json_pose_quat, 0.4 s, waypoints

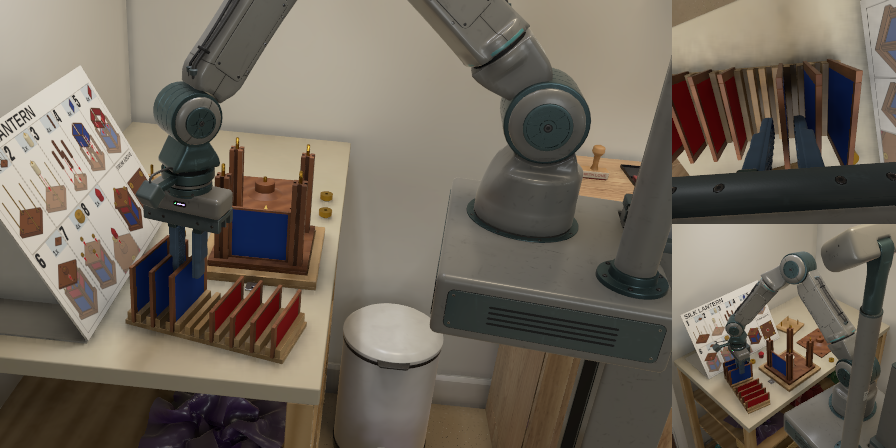R 514 187 88, 0 0 -100, 100 -10 0, 19. Base. Camera 171 1045 619, 14 -89 -44, -98 -20 8
{"arm": {"position": [0.514, 0.187, 0.088], "rotation": [0.001, 0.740, 0.672, 0.002], "gripper": 0.019}, "base": [0.000, 0.000, 0.000]}

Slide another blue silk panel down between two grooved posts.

{"arm": {"rotation": [-0.002, 0.742, 0.670, 0.002], "gripper": 0.000}}
